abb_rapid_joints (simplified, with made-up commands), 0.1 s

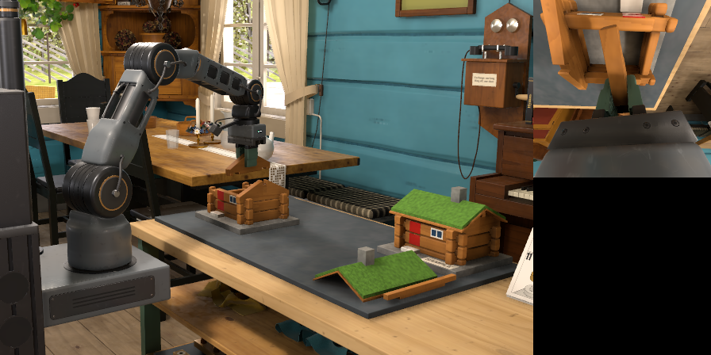R joints -15 25 85 -1 70 3, 537 129 171, 0 -1 -100, -21 98 -1, 18. Torso joints 447. Base. Camera -503 -1430 487, 57 80 -19, 82 -58 0
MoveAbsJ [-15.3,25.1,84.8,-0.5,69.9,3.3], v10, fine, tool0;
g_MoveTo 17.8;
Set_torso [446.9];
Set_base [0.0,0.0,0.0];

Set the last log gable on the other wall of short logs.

MoveAbsJ [-20.1,26.1,86.4,-0.2,67.5,17.4], v300, fine, tool0;
g_MoveTo 0.0;
Set_base [0.1,0.0,0.0];
